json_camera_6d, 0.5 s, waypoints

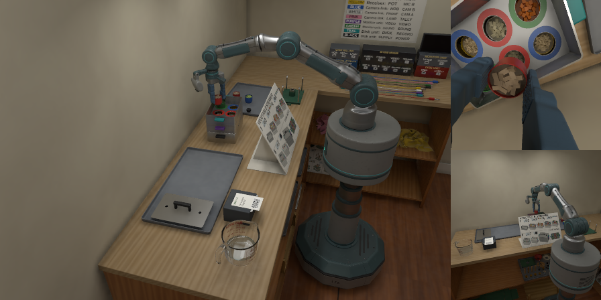R -61 -260 1959, 4 82 58, -84 33 -42, 46. Base. Camera 1116, -3 -82 -58
{"arm": {"position": [-0.061, -0.260, 1.959], "rotation": [0.534, 0.470, -0.703, -0.845, 0.333, -0.418], "gripper": 0.046}, "base": [0.000, 0.000, 0.000]}

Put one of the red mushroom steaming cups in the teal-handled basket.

{"arm": {"position": [-0.059, -0.226, 1.986], "rotation": [0.533, 0.471, -0.703, -0.845, 0.334, -0.418], "gripper": 0.040}, "base": [0.000, 0.000, 0.000]}
